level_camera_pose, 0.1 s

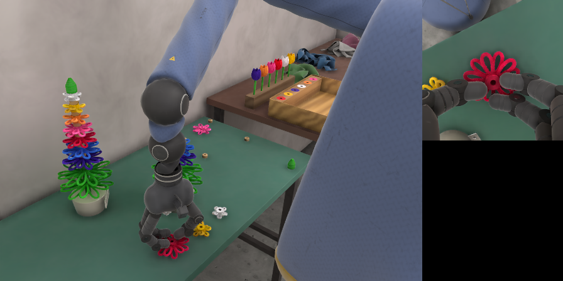R -77 645 660, 1 100 0, -92 1 -40, 8, tips 0 -19 158, 15 18 161, -15 6 158. Camera 674, 1 49 87, 100 -3 0
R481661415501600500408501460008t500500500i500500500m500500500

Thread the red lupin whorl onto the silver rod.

R481650415500600500411500454000t500504498i500493497m500501500
